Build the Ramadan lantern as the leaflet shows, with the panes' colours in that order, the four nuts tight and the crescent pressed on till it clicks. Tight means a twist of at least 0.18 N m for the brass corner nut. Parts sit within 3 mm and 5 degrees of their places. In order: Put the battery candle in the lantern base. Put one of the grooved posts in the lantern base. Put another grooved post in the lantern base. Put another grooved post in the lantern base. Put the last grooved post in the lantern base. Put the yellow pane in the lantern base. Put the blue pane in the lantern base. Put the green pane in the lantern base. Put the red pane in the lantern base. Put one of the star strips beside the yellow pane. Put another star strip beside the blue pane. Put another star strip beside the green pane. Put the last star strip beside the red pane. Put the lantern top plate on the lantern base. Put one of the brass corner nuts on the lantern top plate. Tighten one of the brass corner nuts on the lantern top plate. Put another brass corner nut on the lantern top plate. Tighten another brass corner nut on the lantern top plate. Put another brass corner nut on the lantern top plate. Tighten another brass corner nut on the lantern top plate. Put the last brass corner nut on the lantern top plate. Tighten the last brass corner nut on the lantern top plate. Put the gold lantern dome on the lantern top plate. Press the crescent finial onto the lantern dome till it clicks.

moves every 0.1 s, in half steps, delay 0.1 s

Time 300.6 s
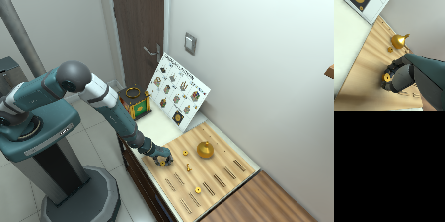C547 R506731372504598483599499517021t515529625i524567626m506563626e436601374

Ri500492499m500501499
Rt500505499i499495499m500497499
Rt501515496i499494497m500493498
Rt502522494i498491497m500490497
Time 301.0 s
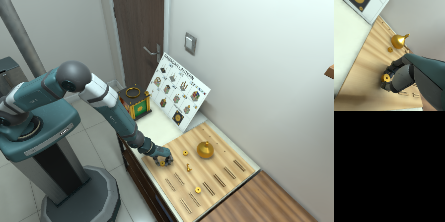C547 R506731372504598483599499517020t515527625i524563626m506562625e436601374

R497502497t503522493i498489496m500491496
R497486497t502520493m499491496
R497468500
R491450519500496500500
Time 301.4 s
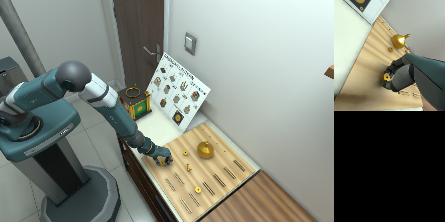C547 R505731372503599483599500517016t515531624i524563626m507560625e436600374

R482444542499490502500t502519494
R473446571499484502500
R466454592500482500500
R461460604500480500500
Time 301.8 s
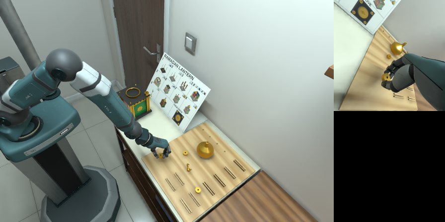C547 R502720379504598483597500523016t515531624i524563626m506560625e430591378

R461460606500478500500
R460460608502476501500
R457460608502476501500
R455460607502476501500
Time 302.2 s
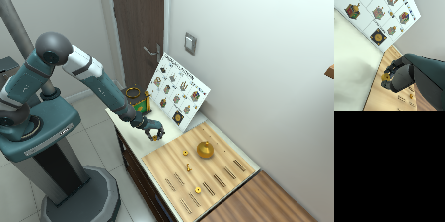C547 R495712400507598484593500538016t515531624i524563626m506560625e422584387

R451460606502476501500
R446460602502476501500
R441458599500476500500
R436458595500476500500
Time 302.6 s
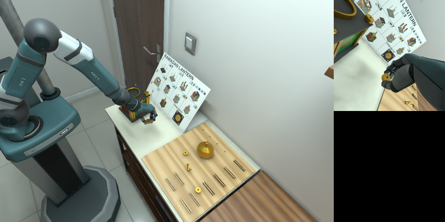C547 R485704420509598485585500553016t515531624i524563626m506560625e413577395

R430458593502476501500
R426458592502476501500
R424456588500474500500
R420456584500474500500
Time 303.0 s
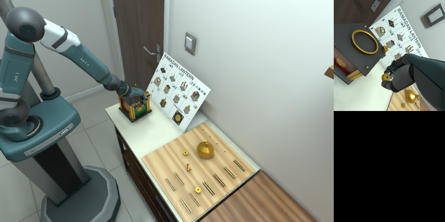C547 R472695439512598487575500566016t515531624i524563626m506560625e401571399

R417458581502474501500
R415458580502474501500
R416464578500474503500
R423492574502476501500
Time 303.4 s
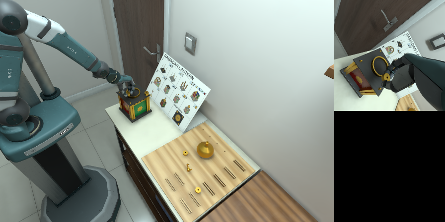C547 R456687454515598489561500579016t515531624i524563626m506560625e390567399

R434524564502480501500
R458544543502488501500
R479546521
R492530506
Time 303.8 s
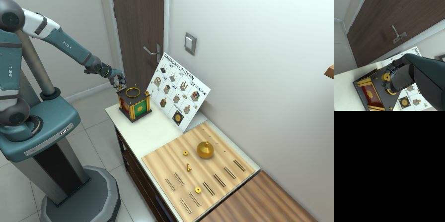C547 R444689466516598491550500587016t515531624i524563626m506560625e388567404

hold
hold
R497500500
hold
hold
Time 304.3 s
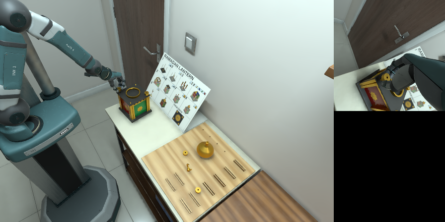C547 R443693467515599492550499587016t515531624i524563626m506560625e389569406

R501502498503504503500
R503504497505508504500
R503508497505510504500
R501512498503508503500
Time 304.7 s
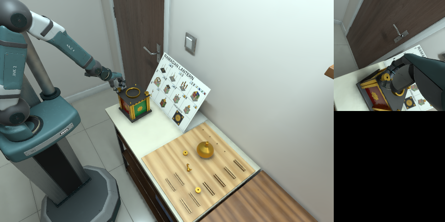C547 R443694467513599493553499585016t515531624i524563626m506560625e390569407

R501514498502504501500
R501514498
R500510500
hold
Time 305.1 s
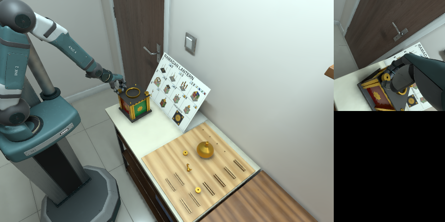C547 R443696467512599494555498584016t515531624i524563626m506560624e391570408

hold
R500504500500504503500
R501504498502510510500
R503504497511528518500
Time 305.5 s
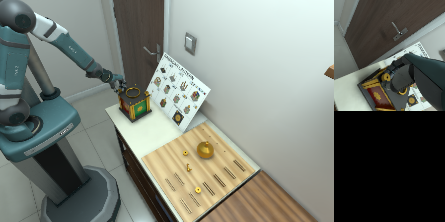C547 R443696467511599495556498583016t515531624i524563626m506560624e392570408

R504504495520546525500
R505504494526554528500
R504506493530556526500
R502506491533554523500
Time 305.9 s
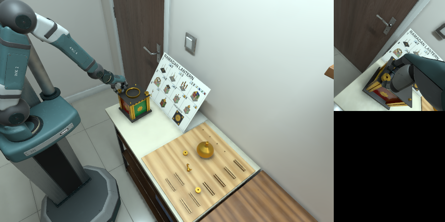C547 R444696466494600508579500561015t514531624i524563626m506559624e392570408

R502506491534550519500
R501506493529540515500
R500504494523528510500
R500504497512514505500
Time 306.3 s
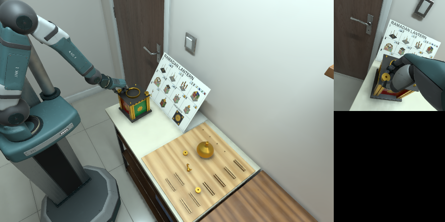C547 R444697466489594532594500534015t514531624i524563626m506559624e394571407

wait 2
Rt502515496i499492498m500495499
R500500500t501505499i500497500m500498500
Rt500499500i500501500m500501500
R499498502t500497500i500503500m500503500
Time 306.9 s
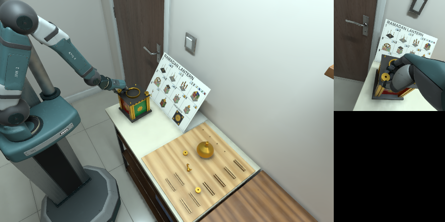C547 R444697465489593535595500530017t515530625i525564626m506559624e394571407

R499492502t500495500i499505500m500506500
R499486502t500484500i500517499m500519501
R500482500t500474500i500525499m500527501
R498480499t500476500i500523499m500527501
